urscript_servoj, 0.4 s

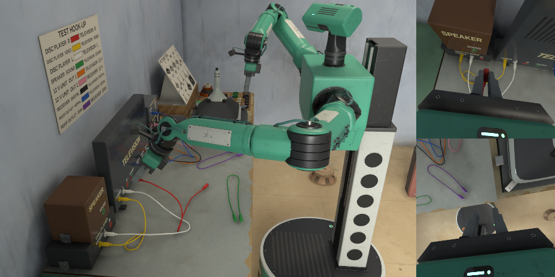R joints 139 52 -113 139 -66 79 -100, 374 -196 270, 15 0 -99, 0 -100 0, 30. L joints 120 68 -122 97 81 -52 32, 690 476 210, 61 0 -79, -1 -100 0, 10. Torso joints 532. Base. Camera 357 1402 809, 11 -89 -44, -99 -11 -2
servoj([2.4316, 0.9016, -1.9790, 2.4191, -1.1561, 1.3770, -1.7503]) # right
rq_move(186) # right
servoj([2.0958, 1.1886, -2.1283, 1.6910, 1.4143, -0.9057, 0.5634]) # left
rq_move(231) # left
set_torso([0.532])
set_base([0.000, 0.000, 0.0000])

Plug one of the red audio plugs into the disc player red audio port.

servoj([1.8644, 1.0913, -2.1269, 1.5163, 1.4745, -0.8066, 0.4865]) # left
rq_move(254) # left
set_base([0.000, 0.000, -0.0001])
